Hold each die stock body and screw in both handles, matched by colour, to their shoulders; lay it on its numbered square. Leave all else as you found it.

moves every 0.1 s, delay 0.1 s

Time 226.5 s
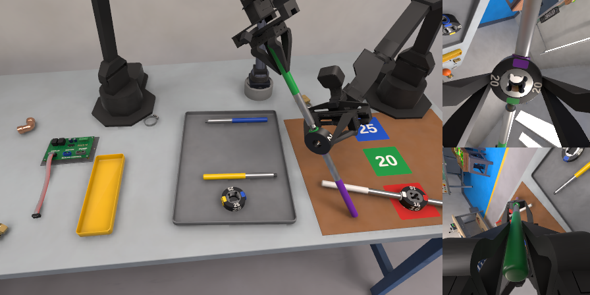C548 R534580379552573456444568547015 L547613361435500424563445446060

hold
L499472501
L499471501494500505500
R496480500 L499470502494500506500
L498469502
L498469503494501506500
L498470503
R496480499
hold
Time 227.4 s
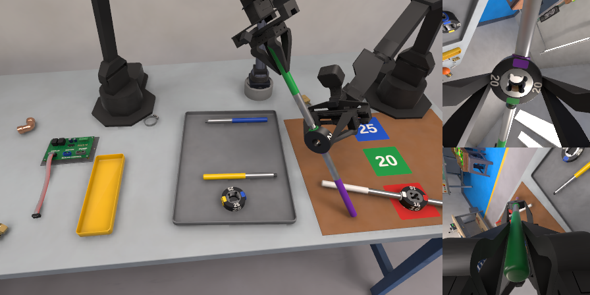C548 R534580379552573456444568547016 L547612361435498424564446446060

hold
R495479501503508490500 L499471501
R493478502510517485500 L500471501494500505500
R493477502519530476500
R493477501526539470500
R493477501531545466500 L500471500
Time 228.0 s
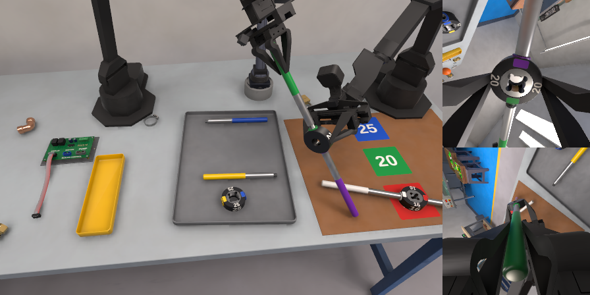C548 R534580379553573456465565567016 L547612361434498424563445446060

R493476501533548465500
R493476502534549464500
R493476502534549464500
R493476501533549464500
R493476501533549464500
